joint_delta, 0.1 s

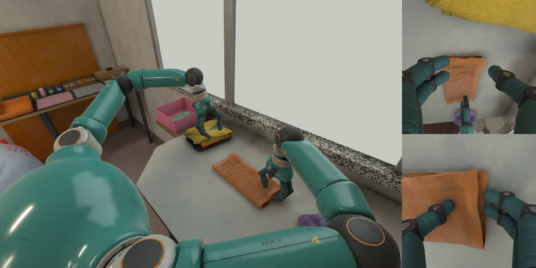R joints 117 67 -76 96 -82 83 -31, 565 -172 20, 0 10 -100, -7 -99 -10, 37, tips 0 -27 145, 12 27 146, -12 27 146. L joints 134 72 -86 95 -66 74 47, 575 135 125, 8 -32 -94, 99 -6 10, 51, tips 0 34 145, 12 -33 146, -12 -34 147. Torso joints 274. Base. Camera 105 -405 598, 50 66 -56, 77 -64 -8

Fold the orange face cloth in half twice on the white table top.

R501495500498499501504493t500504500i500496500m500496500 L500500500500500500500501t500501500i500500500m500500500 B500500500
